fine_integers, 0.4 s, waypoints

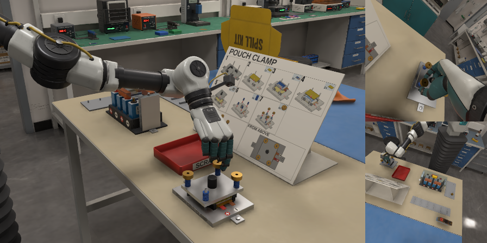R 209 -808 74, 0 0 -100, -59 -81 0, 15, tips 14 26 124, 16 67 126, 7 45 69, -10 41 63, -22 40 56. Base. Camera -525 -1067 514, 83 40 -40, 43 -90 -1
20885,-80830,7418,29830,-9736,18,1489,1412,2625,12434,1554,6745,12564,657,4482,6903,-967,4096,6273,-2173,4028,5587,0,0,0

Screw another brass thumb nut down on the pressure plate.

20889,-80815,7514,29884,-9713,62,661,-225,3265,12388,3119,6117,12515,655,4478,6820,-971,4095,6193,-2139,4030,5541,42,67,4
